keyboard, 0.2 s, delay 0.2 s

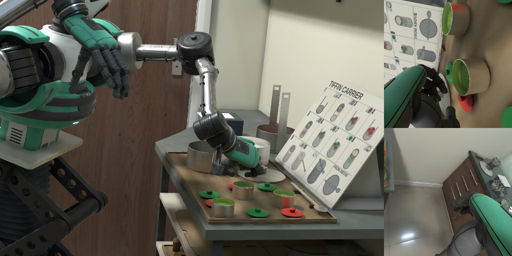R -163 223 1224, -1 100 1, 89 1 -46, 96, tips 15 -12 123, 21 106 124, 4 106 125, -13 107 122, -28 104 102. L 163 491 1577, -7 74 67, -100 -2 -8, 13, tips 18 -27 107, 18 -67 107, 6 -44 74, -10 -40 66, -21 -39 60. Base. Camera 535, 2 23 97, 100 -8 0

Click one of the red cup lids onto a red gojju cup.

L> f10 x1 thumb 0 -2 0 index 0 1 1
